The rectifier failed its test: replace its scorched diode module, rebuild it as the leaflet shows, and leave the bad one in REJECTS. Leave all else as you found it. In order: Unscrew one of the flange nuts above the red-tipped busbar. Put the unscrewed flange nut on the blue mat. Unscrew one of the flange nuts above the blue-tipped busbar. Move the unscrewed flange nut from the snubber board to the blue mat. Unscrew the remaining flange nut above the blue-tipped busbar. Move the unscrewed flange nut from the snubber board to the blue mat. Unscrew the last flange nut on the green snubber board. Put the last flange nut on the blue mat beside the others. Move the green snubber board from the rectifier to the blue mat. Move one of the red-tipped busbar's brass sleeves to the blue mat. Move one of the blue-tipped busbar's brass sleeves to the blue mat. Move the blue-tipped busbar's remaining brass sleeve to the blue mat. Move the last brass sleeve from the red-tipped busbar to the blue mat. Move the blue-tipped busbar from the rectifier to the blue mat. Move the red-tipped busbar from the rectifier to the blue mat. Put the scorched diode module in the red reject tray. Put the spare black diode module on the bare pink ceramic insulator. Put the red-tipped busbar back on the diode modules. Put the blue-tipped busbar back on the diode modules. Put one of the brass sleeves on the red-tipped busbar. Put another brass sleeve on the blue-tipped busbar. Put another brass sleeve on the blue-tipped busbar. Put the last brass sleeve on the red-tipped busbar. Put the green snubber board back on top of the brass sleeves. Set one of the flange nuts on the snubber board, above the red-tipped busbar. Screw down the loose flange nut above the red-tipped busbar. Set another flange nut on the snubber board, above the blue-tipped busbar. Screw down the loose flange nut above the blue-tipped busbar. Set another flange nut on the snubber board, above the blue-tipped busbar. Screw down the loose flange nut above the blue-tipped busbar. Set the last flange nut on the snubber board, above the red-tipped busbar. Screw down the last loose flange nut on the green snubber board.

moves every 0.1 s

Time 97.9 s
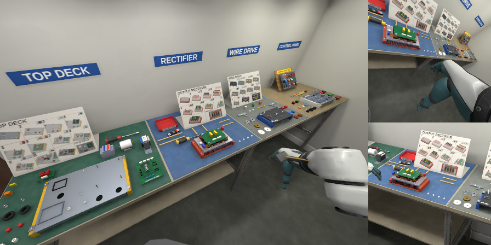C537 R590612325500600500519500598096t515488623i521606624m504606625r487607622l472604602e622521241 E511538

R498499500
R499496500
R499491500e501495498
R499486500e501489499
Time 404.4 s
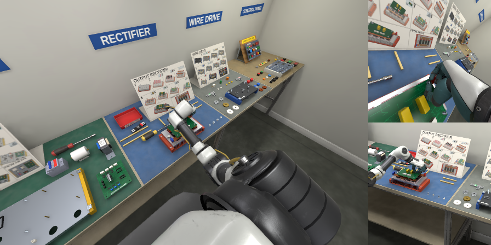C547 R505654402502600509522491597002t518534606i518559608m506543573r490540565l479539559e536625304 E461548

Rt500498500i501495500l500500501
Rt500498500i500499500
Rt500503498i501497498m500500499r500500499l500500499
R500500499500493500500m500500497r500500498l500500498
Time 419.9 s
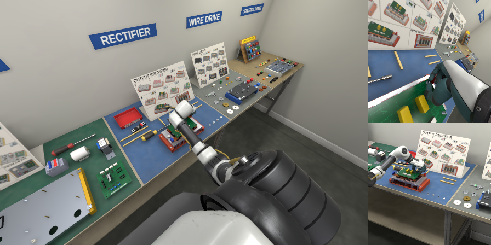C547 R505654402502600509521491597001t517535607i519558608m506543574r490540566l479539560e536625304 E461548

Rt500497500
Rt501502498i501497497
R499500498500498500500i500498497m500500498r500500498l500500498
R499500499500480500500t500506498i500497498m500500497
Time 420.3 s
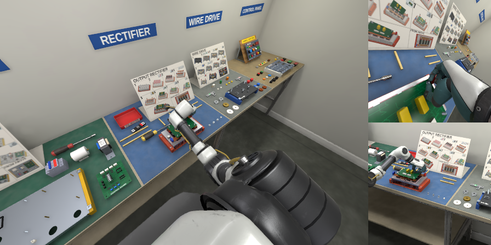C547 R505654402502600508521491597001t517534606i519557608m506543574r490540565l479539559e536625304 E461548

R499499500500460500500t500504499r500500498l500500497
R499499501500451500500m500500498r499501498
R499499500499451500500
R499499500499454500500
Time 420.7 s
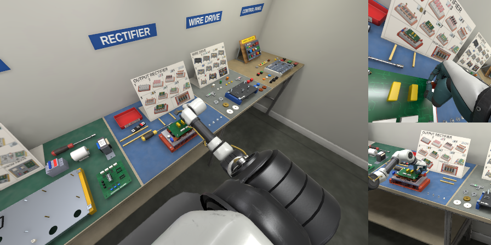C547 R505654403497600508460492591001t518535606i518557608m506543571r490541562l478539556e554620308 E461548

R498499499500456500500
R498500499500457501500
R499500499499457501500
R499500499499457501500
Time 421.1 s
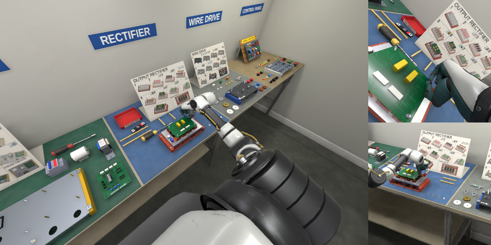C547 R504654403494600504415493551001t517535606i518557608m506543570r490541562l478539556e560610317 E461548

R499500498500458500500
R499499498500462501500
R499499498500466501500
R499499498500468500500
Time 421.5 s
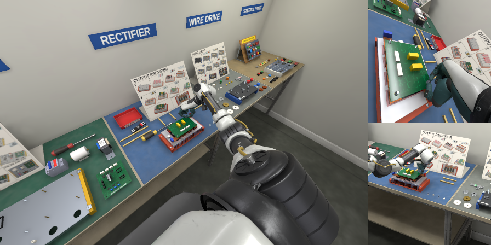C547 R504654403492600500400492499000t518535606i518557608m506543570r490541562l478539556e549603329 E461548

R499499497500479500500
R500499497500491500500
hold
hold
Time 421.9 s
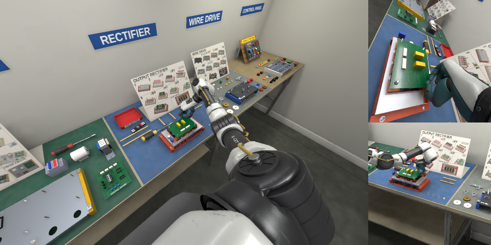C547 R503654402491600498402491480000t517535606i518557608m506543570r490541562l478539556e541598333 E461548

Rt500502499
Rt500501500i500498499
Rt500499500i500501500
Rt500497500i499503500
Rt500495502i499504500
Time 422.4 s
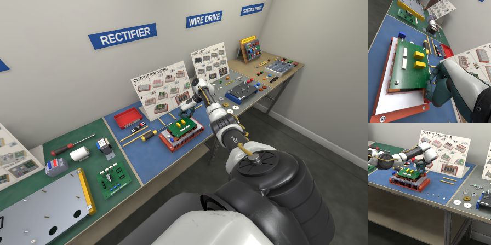C547 R503654402492600498402492480003t517533606i518559608m506543570r490541562l478539556e541598333 E461548

hold
Rt501496500i500502500
hold
R500499499500501500500
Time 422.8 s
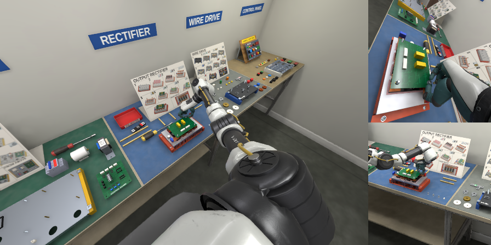C547 R503654402492600498402492480007t518530606i518561608m506543570r490541562l478539556e541598333 E461548

R500498500500511500500t500498500
R501497499500524500500
R502496498500530500500t499499500
R501496497501533500500t500502500
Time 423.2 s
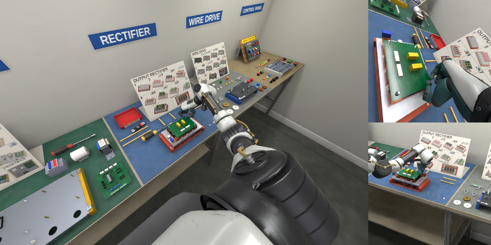C547 R504653403493600501401493513009t518529606i518561608m506543570r490541562l478539556e552604326 E461548

R500497498501538500500i500501500m500500502r500500502l500500501
R499498498501541500500l500500502
R499497498501542501500m500500502r500500502
R499498498501542501500t500501501m500500502r500500502l501500502
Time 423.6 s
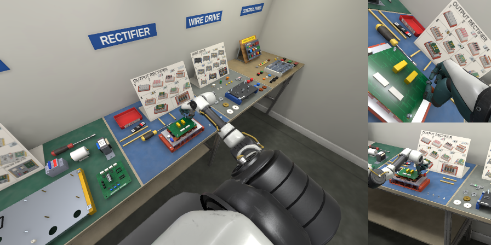C547 R504653403494600505425492565007t518531606i518562608m506543572r490541564l478539558e561612315 E461548

R500498499501543500500
R500499499501545500500r500499501
R500500498501546500500
R500501498500549499500m500500501
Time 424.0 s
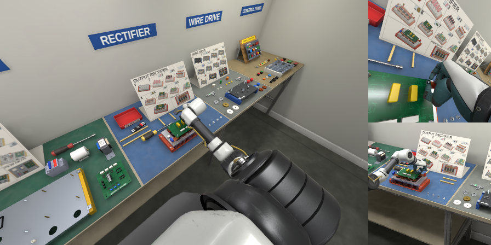C547 R505653402498600509479491597006t518532607i518562608m506543574r490540566l479539559e552621306 E461548

R500501498500551499500
R499500498500537499500
R499500498500517498500
hold
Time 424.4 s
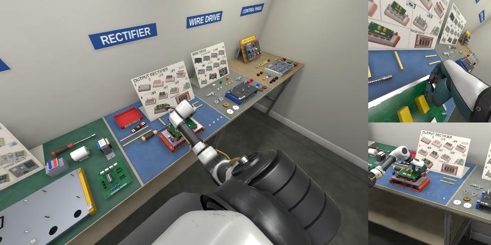C547 R506654402502600509522491597006t518532606i518562608m506543574r490540566l479539559e537625304 E461548

Rt500499500
Rt499503500i500496500
R499499499500500500500t499504500i500494500
Rt500504500
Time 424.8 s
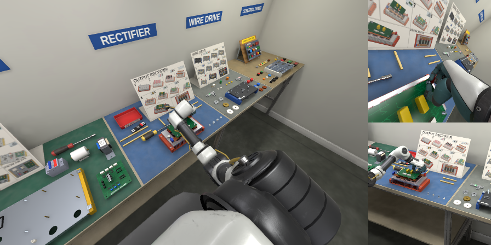C547 R505654402502600508522491597002t517534606i518558609m506543574r490540566l479539559e536625304 E461548

Rt500498500i501494499
Ri500499499
Rt501502498i501496497m500500499
R499499499500499500500m500500498r500501498l500500498
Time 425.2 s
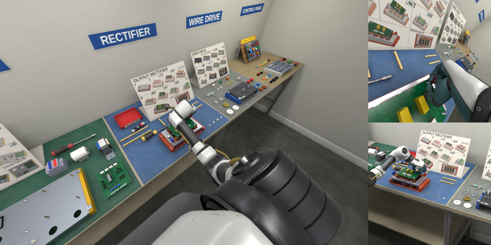C547 R505654402502600508522491597001t517533606i519556608m506543574r490540566l479539559e536624304 E461548

R499499499500482500500t501504499i501496498m500500497r500500497
R499499500500461500500i501495498m500500497l500500497
R500499500500451500500t500502499m500500497r500501498
R500499500499452500500
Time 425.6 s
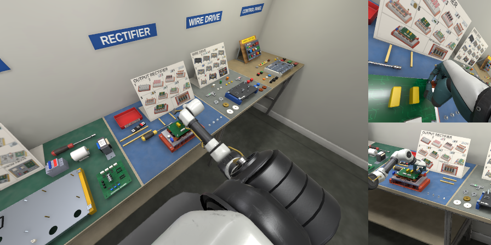C547 R505654403498600508469492595001t518534606i519557608m506543570r490541562l478539556e549622306 E461548

R499499500499454500500
R498499499500456501500
R499499499500457501500
R499499499499457501500
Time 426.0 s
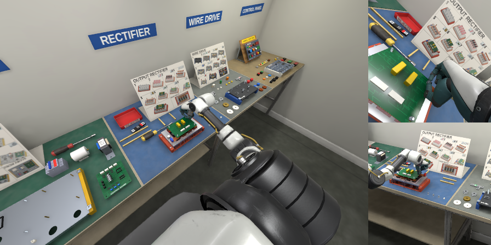C547 R504654403494600505419492558000t518535606i519557608m506543570r490541562l478539556e561613314 E461548

R499499499499457500500
R499499498500459500500
R499499498500462501500
R500499498499465501500
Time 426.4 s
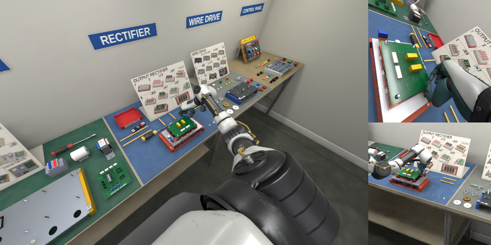C547 R504654403492600501401492506000t518535606i519557608m506543570r490541562l478539556e553605325 E461548

R500499498499468500500
R499499497500478500500
R500499497500490500500
hold
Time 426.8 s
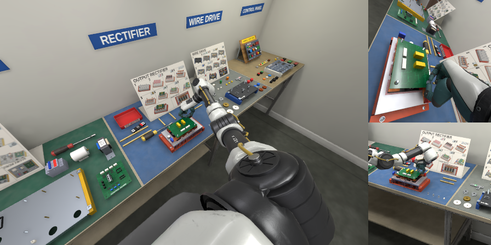C547 R503654402491600498402491480000t518534606i519556608m506543570r490541562l478539556e541598333 E461548

hold
Ri501496498
Rt500501500i500498499
Rt500499500i500501500
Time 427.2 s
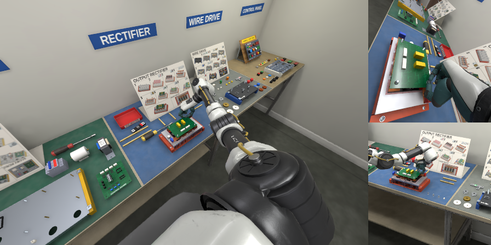C547 R503654402491600498402491480001t517534606i519557608m506543570r490541562l478539556e541598333 E461548

Rt500497500i499503500
R500499498t501495502i500504500
hold
Rt500497500
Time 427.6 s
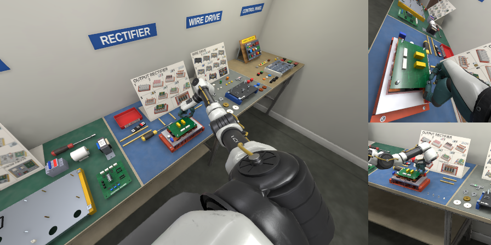C547 R503654402492600498402491480006t518531606i519561608m506543570r490541562l478539556e541598334 E461548

hold
R500499498500501500500t499498499
R500498499500511500500
R501497499501523499500
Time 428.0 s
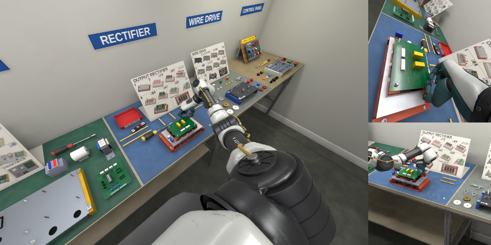C547 R504654403492600499401492490008t518529605i519561608m506543570r490541562l478539556e543599332 E461548

R502496498501529500500
R501496497500533500500t500502500i499502500m500500501r500500501l500500501
R500496498500537500500m500500503r500500502l500500502
R499497498501540500500t500502501m500500503
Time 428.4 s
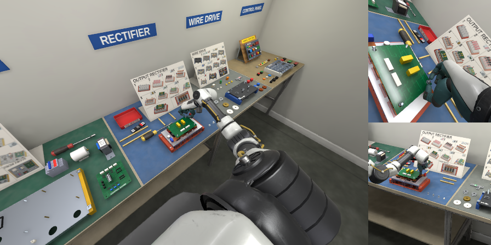C547 R504653403494600503408493539007t517531605i518563608m506543571r490541563l478539557e558607321 E461548

R499498498501542501500m500500503r500500502l501500502
R500499498501543501500
R500499499501543500500
R500499499500543500500r500499501l500500501
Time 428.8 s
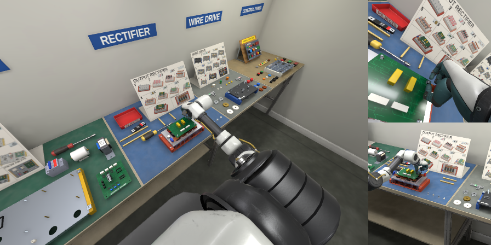C547 R504653403495600507447492585007t517532606i518563608m506543573r490541565l479539559e559616310 E461548

R500499498500546500500
R500501498500549499500
R500502498500552498500
R499501498500539498500
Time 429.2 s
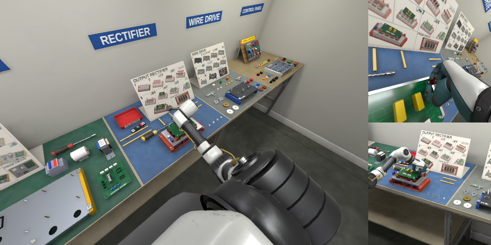C547 R505654402500600508513492599007t517532606i518563608m506543574r490540566l478539559e542624304 E461548

R498500498500518499500
R500500499500505499500
hold
hold
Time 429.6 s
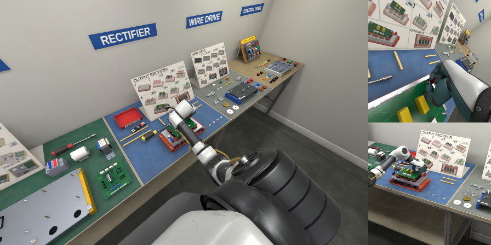C547 R505654402502600509522491597006t518532606i518563608m506543574r490540566l478539559e536625304 E461548

Rt500502501i500497500
Rt500504501i501495500
Rt500504500i501495499
Rt500498500i501494500
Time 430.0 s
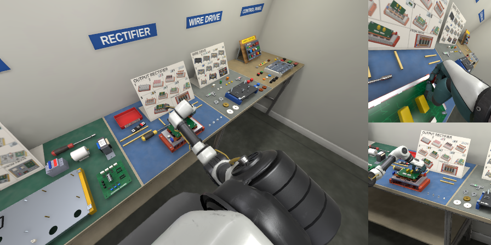C547 R505654402502600508522491597002t517534607i519558608m506543574r490540566l478539559e536625304 E461548

Ri500495500
Rt500501499i500498499
R499499499500499500500t501505498i501498497m500500498r500500498l500500498
R499499499500484500500t501506498i501497498r500500497
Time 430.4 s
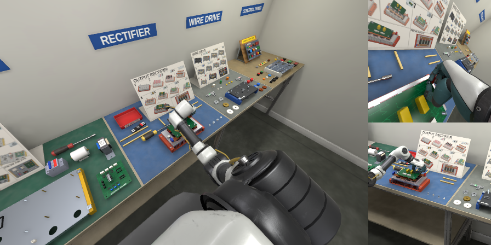C547 R505654402502600508519492598001t517534606i519557608m507543573r490540565l478539558e536624304 E461548

R500499500500463500500m500500497l501500497
R500499500500452500500t500503499r500501498
R500499500500452500500
R499499500500453501500
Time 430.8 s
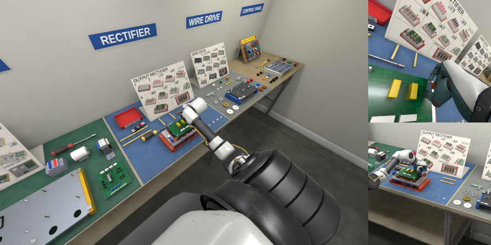C547 R505654403497600508456492589000t518535606i519557608m507543570r490541562l479539556e553620307 E461548

R499499500499455501500
R498499499499457500500m500501499
R498499498500457500500
R499499498500457501500
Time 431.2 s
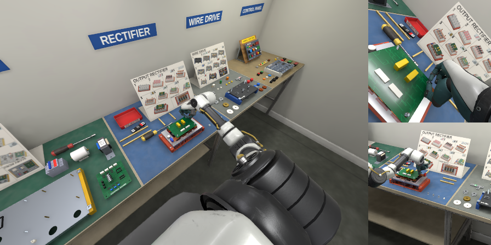C547 R504654403494600504412492547000t517535605i519557608m507544569r490541562l479539556e560611316 E461548

R499499499499458501500i500496498
R499499498499462501500
R499498498500465500500
R500498498500467500500
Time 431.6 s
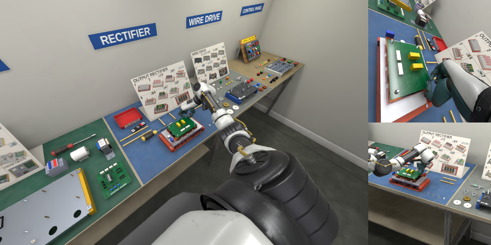C547 R503654403492600500400492496000t518535605i518557608m507544569r490541562l479539556e549603328 E461548

R500498498500476500500
R500498498500489500500
hold
R501498498500500500500
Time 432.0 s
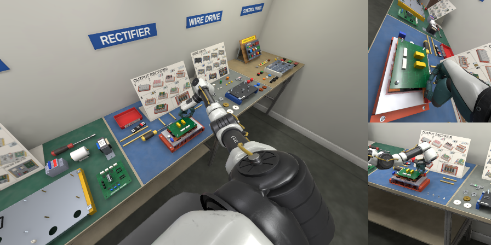C547 R503654402492600498402492480000t518535605i518557608m507544569r490541562l479539556e541598333 E461548

hold
R500498498t500502500
Rt500501500i500498499
Rt500499500i500501500
Rt500497500i500503500
Rt500495501i499504500
hold
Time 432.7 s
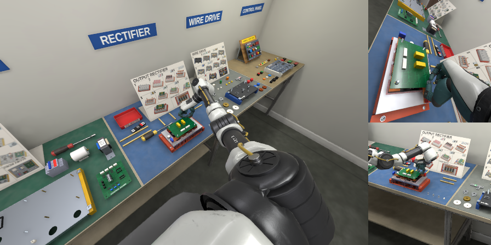C547 R503654402492600498402492480004t518533606i518560608m507544569r490541562l479539556e541598333 E461548

Rt500498500
R501498499500509500500
R501497499500521500500
R502496498500529500500
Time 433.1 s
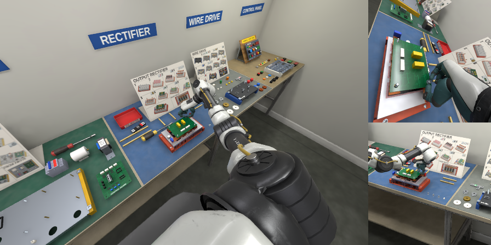C547 R504654403492600499400492494007t518531606i518561608m507544569r490541562l479539556e547601330 E461548

R500496497501533500500t500501500i500501500m500500502r500500502l500500501
R500497497501537500500l500500502
R500498498500540500500m500500502r500500502
R500498498500542501500t500500501m500500502r500500502l500500502
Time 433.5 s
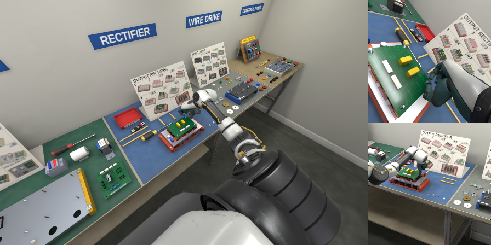C547 R504653403494600503411493544006t518532606i518562608m507544571r490541564l479539558e560609319 E461548

R499498498501542501500
R500498498501543500500m500500502r500499501
R500499499501544500500
R500500499500546499500
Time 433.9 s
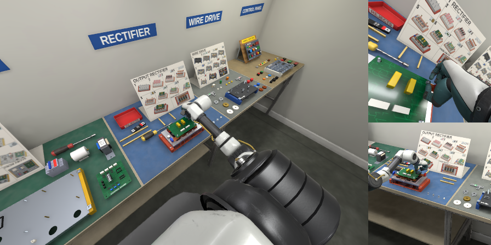C547 R504653403495600507453491588007t518532607i518562608m507544573r490540566l479539559e557618309 E461548

R500501498500548499500
R500502498500552499500
R499502498500541499500
R498500498500521498500
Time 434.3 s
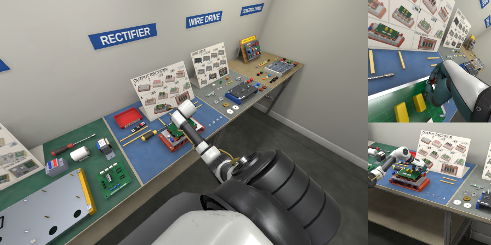C547 R505653402500600509517491598007t518532607i518562608m507544574r490540566l479539559e538624304 E461548

hold
hold
hold
R500499498500500500500
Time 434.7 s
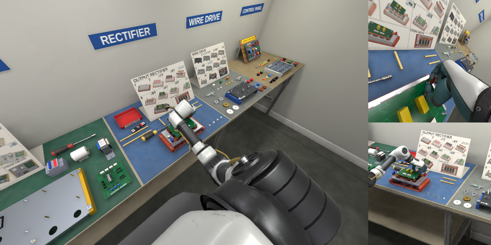C547 R505654402502600508522491597007t518532607i518562608m507544574r490540566l479539559e536624304 E461548

Rt500505500i501495500
hold
Ri500495500
Rt499498500i500495500
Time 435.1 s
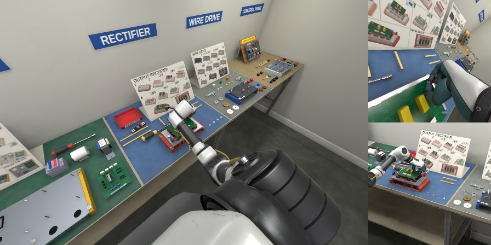C547 R505654402502600508522491597001t518535607i519558609m507544574r490540566l479539559e536625304 E461548

R500499500t500500498i500497498
Rt500502498i501496497m500500499r500501498l500500499
R499499499500495500500t501505498i501496498m500500498l500500498
R499498500500476500500m500500497r500500497
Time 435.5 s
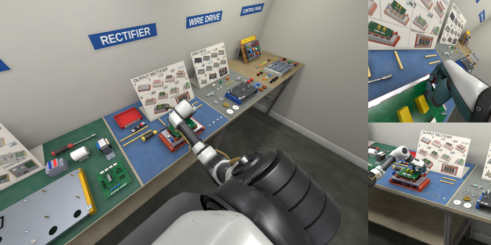C547 R505654402502600508519491598001t518534606i519557608m507544573r490541564l478539558e537625304 E461548

R499499500500457500500r500500498l501500498
R499499500500451500500
R499499500500452501500m500500499
R498499500499454501500
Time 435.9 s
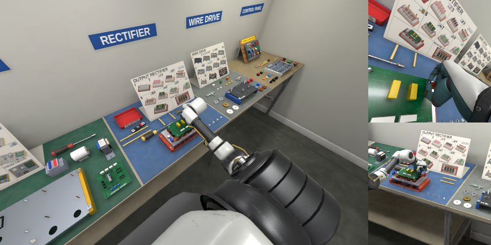C547 R504654403497600508457492590001t518534606i519557608m507544570r490541562l479539556e555619308 E461548

R498499499499456500500
R498499499500457500500
R498500499500458501500
R499499498499458501500
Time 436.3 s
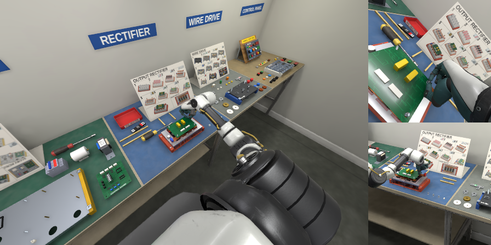C547 R504654403493600504413492548001t518534606i519557608m507544570r490541562l479539556e560610318 E461548

R499499498499460500500
R499499498500463500500
R499499498500466501500
R499499497500470501500
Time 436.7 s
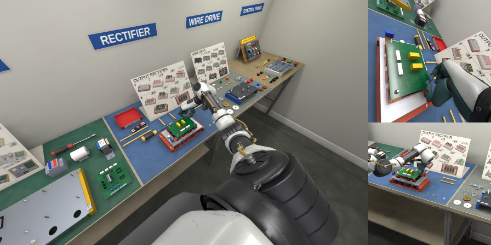C547 R504654403492600500400492496001t518535606i519557608m507544570r490541562l479539556e548602329 E461548

R499499497500482500500t500502499i501495497
R499499497500493499500
hold
R500498497500500500500
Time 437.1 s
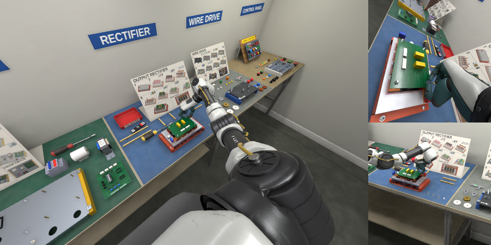C547 R503654402492600498402492480001t518534606i519557608m507544570r490541562l479539556e541598333 E461548

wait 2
Ri500497498
Rt500501500i500499500
Rt500499500i500501500
Rt500496501i500504500
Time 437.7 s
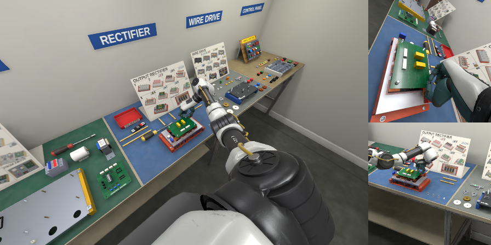C547 R503654402492600498402491480002t517534606i519557608m507544570r490541562l479539556e541598333 E461548

R500499498t501495501
Rt501497500i500504500
Ri500503500
R500498499
R500498499500503500500
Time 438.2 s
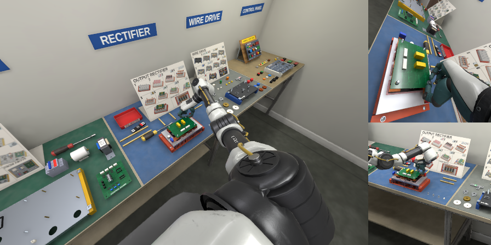C547 R503654402492600498402491480008t518530606i518563608m507544570r490541562l479539556e541598333 E461548

R501497499500514500500t499500500
R502496499501525499500
R502496497501531500500t499501500m500500501r500500501l500500501
R501496497501534500500t500501500m500500503r500500502l500500502
